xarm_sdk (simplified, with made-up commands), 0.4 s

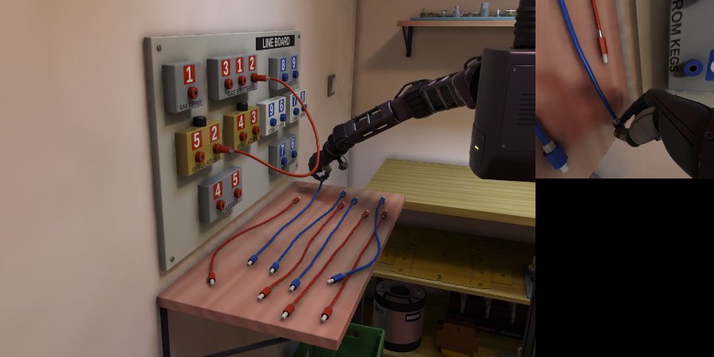R 471 -619 54, -13 -59 -80, 99 -1 -15, 2, tips 12 29 104, 13 50 105, 5 37 55, -8 34 49, -18 33 44. Base. Camera 298 962 547, 21 -93 -30, -98 -22 0
arm.set_servo_cartesian([471.0, -619.3, 54.1, -169.2, 35.9, 95.7])
arm.set_gripper_position(21)
arm.move_thumb(12.0, 29.3, 104.0)
arm.move_index(13.4, 50.4, 104.9)
arm.move_middle(4.9, 37.3, 54.9)
arm.move_ring(-8.2, 33.6, 49.1)
arm.move_little(-17.8, 33.4, 43.8)
base.move(0.0, 0.0, 0.0)

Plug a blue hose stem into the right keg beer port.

arm.set_servo_cartesian([469.4, -585.0, 103.1, -148.6, 34.7, 130.4])
arm.set_gripper_position(0)
arm.move_thumb(17.0, 53.3, 93.0)
arm.move_index(17.1, 27.4, 93.8)
arm.move_middle(4.9, 37.3, 53.8)
arm.move_ring(-8.3, 34.4, 48.2)
arm.move_little(-17.8, 34.4, 42.8)
